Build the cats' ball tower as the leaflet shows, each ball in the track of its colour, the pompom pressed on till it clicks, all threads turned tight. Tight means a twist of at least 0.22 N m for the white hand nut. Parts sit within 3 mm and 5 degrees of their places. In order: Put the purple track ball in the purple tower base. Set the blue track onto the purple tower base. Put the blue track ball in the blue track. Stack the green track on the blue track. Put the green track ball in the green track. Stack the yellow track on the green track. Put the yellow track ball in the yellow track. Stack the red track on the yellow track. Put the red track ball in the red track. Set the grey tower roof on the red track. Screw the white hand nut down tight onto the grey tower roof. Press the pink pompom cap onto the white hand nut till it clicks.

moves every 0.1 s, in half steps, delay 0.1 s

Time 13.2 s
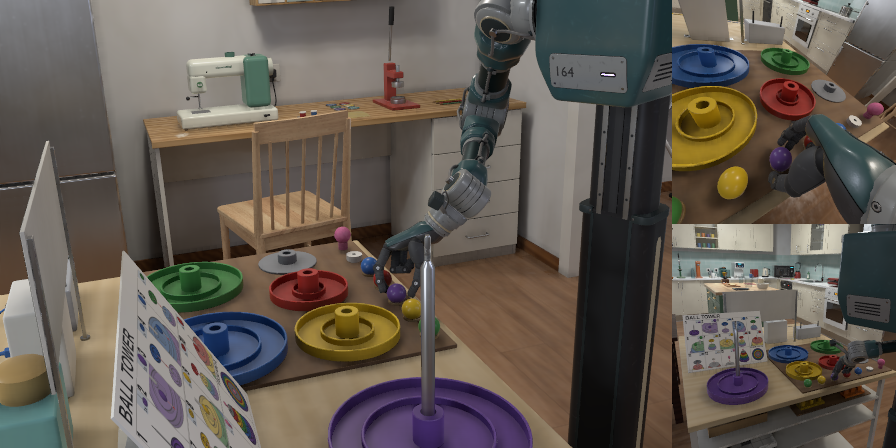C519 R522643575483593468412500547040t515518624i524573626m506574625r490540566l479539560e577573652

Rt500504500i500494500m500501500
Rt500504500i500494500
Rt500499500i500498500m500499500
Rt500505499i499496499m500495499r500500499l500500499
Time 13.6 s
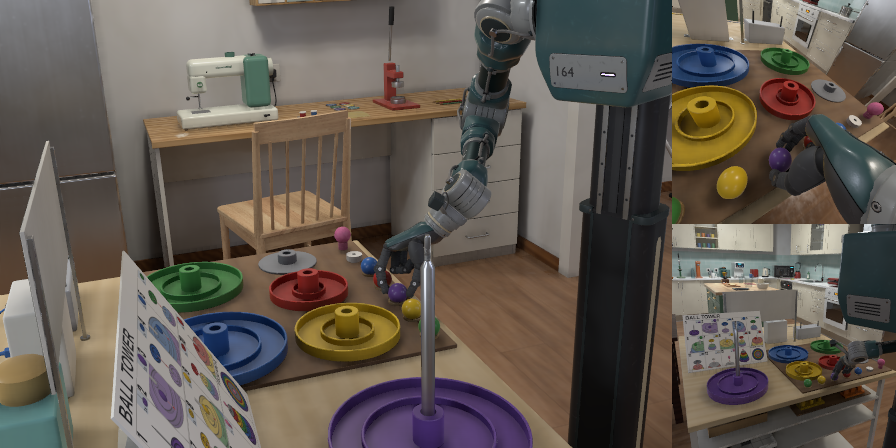C519 R522643575483593468412500547033t515522624i524568626m506573625r490540566l479539560e577573652

Rt501510498i499494498m500493499r500500497l500500497
Rt501515497i499492498m500493498l501500497
Ri499492498r500500497
Rt501510498i499493498r500500497l501501497
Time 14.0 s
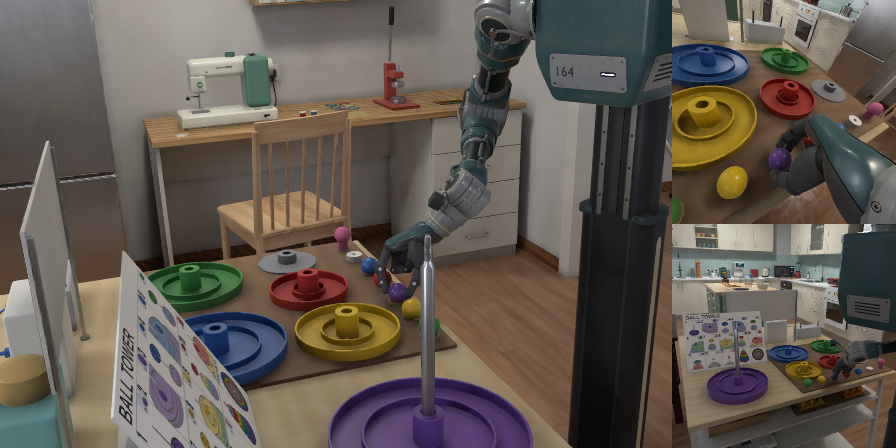C519 R522643575483593468412500547030t515523624i524567626m506570625r490540563l479539557e577573653

Rm500495499
R500496497500498500500r500500497
R496468483500494500500r500500497l500500498
R493440464500488500500
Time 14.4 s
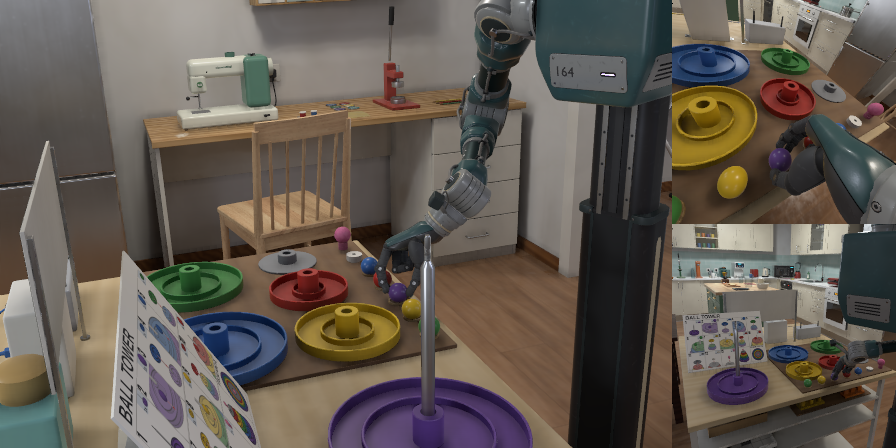C519 R522641574484593468411500546030t515522624i524567625m506569625r490540560l479540554e577573653

R488432435499478501500i499494499r500501497l500500498e454508491
R484442413499470501500e441524473
R484458396501468501500e440540453
R489470387500468500500r500501499l500501499e445546439
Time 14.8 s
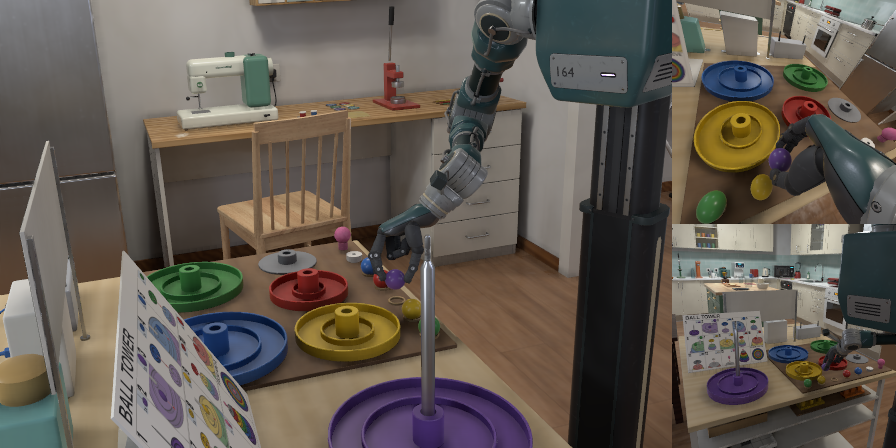C519 R519629558489593465404500529030t515522624i524567626m506569625r490541557l479540552e567578647

R494480384499468501500t501512497e449544432
R499486385499466501500t501511498r499501499
R502492385499466501500t501512497i499493498m500495498r499501499l500501499
R504494385499468501500t501514497i498492498m500494498
